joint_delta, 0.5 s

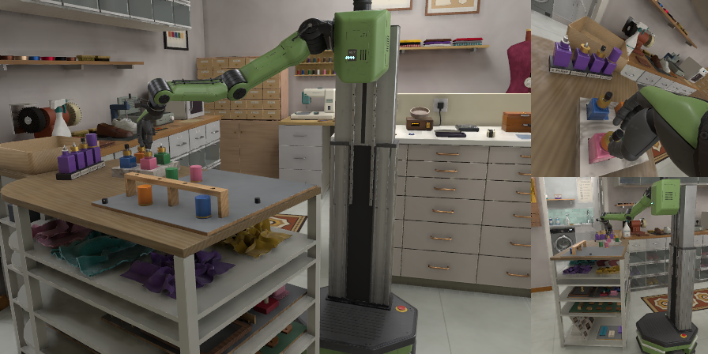R joints 33 50 48 -93 90, 401 -697 1001, -2 -5 -100, -54 -84 5, 28, tips 15 25 124, 24 68 126, 6 68 125, -10 40 66. Torso joints 825. Base. Camera 1745 274 1260, -91 -35 -24, -35 93 -2

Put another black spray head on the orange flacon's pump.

R515521546436479501t500500500i500501499m500500501r500500500 B500500500
